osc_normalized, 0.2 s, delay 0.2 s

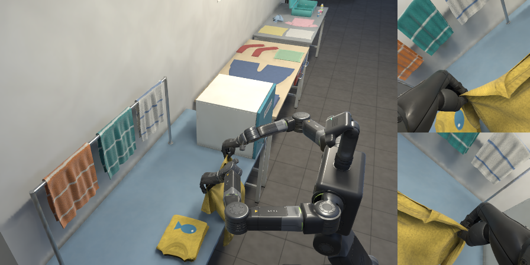R 572 -236 202, 14 1 -99, 99 3 14, 0, tips 15 40 124, 21 51 126, 4 48 126, -13 47 122, -28 49 109. L 571 38 202, 14 0 -99, -99 4 -14, 0, tips 12 -45 123, 22 -50 126, 2 -54 127, -13 -47 122, -28 -49 109. Base. Camera 82 1191 1439, 34 -74 -58, -91 -41 -2

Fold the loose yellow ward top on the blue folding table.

[-0.001, 0.006, 0.005, 0.000, 0.000, 0.000, 1.00, 0.000, 0.000, 0.000, 0.000, 0.000, 0.000, 0.000, 0.000, 0.000, 0.000, 0.000, 0.000, 0.000, 0.000, 0.000, 0.000, 0.000, 0.000, 0.000, 0.000, 0.000, 1.00, 0.000, 0.000, 0.000, 0.000, 0.000, 0.000, 0.000, 0.000, 0.000, 0.000, 0.000, 0.000, 0.000, 0.000, 0.000, 0.000, 0.000, 0.000]
